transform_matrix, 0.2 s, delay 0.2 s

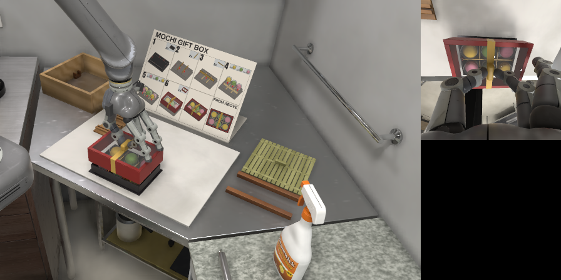R 437 -129 131, -1 -9 -100, 2 -100 9, 10, tips 0 -19 175, 30 95 177, 0 15 176, -30 95 176. Camera -260 -666 845, 73 29 -62, 45 -88 12
matrix: 1.000 0.021 -0.010 0.437 0.020 -0.996 -0.087 -0.129 -0.012 0.087 -0.996 0.131; gripper: 0.010; thumb: 0.000 -0.019 0.175; index: 0.030 0.095 0.177; middle: 0.000 0.015 0.176; ring: -0.030 0.095 0.176

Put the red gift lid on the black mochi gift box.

matrix: 1.000 0.021 -0.010 0.437 0.020 -0.996 -0.087 -0.129 -0.011 0.087 -0.996 0.121; gripper: 0.000; thumb: 0.000 -0.007 0.171; index: 0.030 0.094 0.177; middle: 0.000 -0.002 0.169; ring: -0.030 0.094 0.176
